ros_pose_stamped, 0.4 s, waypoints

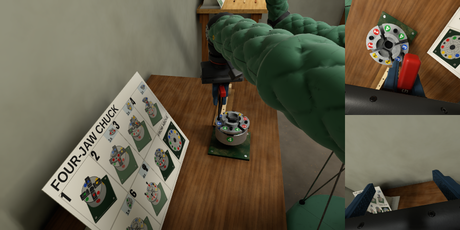R 552 -456 1308, 94 16 -30, 4 -93 -37, 110. L 611 -61 994, 0 1 -100, 100 2 0, 15. Camera 711 543 1416, 6 -79 -61, -100 -2 -8
right_pose: {position: {x: 0.5516, y: -0.4564, z: 1.3076}, orientation: {x: -0.800, y: 0.091, z: -0.570, w: 0.166}}
right_gripper: {position: 0.1100}
left_pose: {position: {x: 0.6107, y: -0.0609, z: 0.9938}, orientation: {x: -0.700, y: -0.714, z: -0.003, w: 0.001}}
left_gripper: {position: 0.0148}

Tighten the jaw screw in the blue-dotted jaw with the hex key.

right_pose: {position: {x: 0.5516, y: -0.4561, z: 1.3078}, orientation: {x: -0.799, y: 0.091, z: -0.571, w: 0.165}}
left_pose: {position: {x: 0.6094, y: -0.0602, z: 0.9922}, orientation: {x: -0.946, y: -0.325, z: 0.003, w: 0.003}}
left_gripper: {position: 0.0003}
